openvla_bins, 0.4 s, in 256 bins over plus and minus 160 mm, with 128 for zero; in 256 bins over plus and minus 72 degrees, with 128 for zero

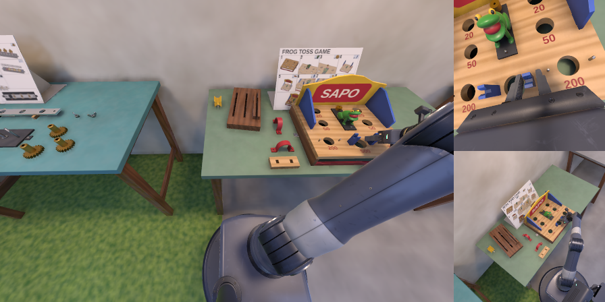R 602 -52 622, -1 -2 100, 100 -1 1, 29. Base. Head 0 53. Camera 561, 0 -60 -80

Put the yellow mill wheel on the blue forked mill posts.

129 127 106 128 128 128 66 128 128 128 128 128
